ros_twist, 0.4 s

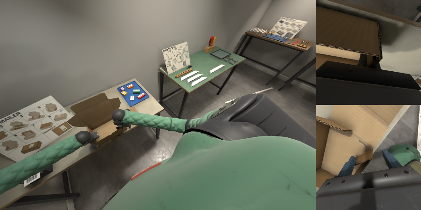R 592 -67 66, 18 0 -98, -70 -71 -13, 80. L 662 172 24, 39 -1 -92, 1 100 0, 9. Base. Camera 119 -44 845, 49 -38 -79, -60 -80 0

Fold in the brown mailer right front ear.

right_twist: {linear: {x: 0.111, y: -0.155, z: 0.110}, angular: {x: -0.23, y: -0.14, z: 1.03}}
right_gripper: {position: 0.064}
left_twist: {linear: {x: 0.000, y: 0.000, z: 0.000}, angular: {x: 0.00, y: 0.00, z: 0.00}}
left_gripper: {position: 0.000}
cmd_vel: {linear: {x: 0.000, y: 0.000}, angular: {z: 0.000}}
